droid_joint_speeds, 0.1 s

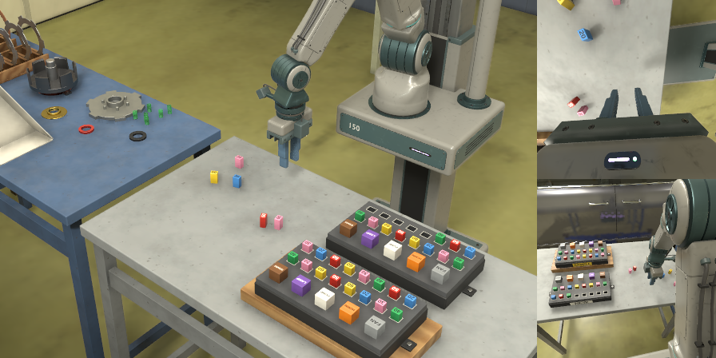R joints -8 23 -18 121 12 37 73, 476 -53 87, 0 0 -100, -100 3 0, 29. Torso joints 428. Camera 1736 888 1107, -65 -51 -57, -62 78 0

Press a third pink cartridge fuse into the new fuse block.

[0.59, 0.16, -0.04, -0.23, 0.07, 0.09, -0.65, 0.73, 0.000]
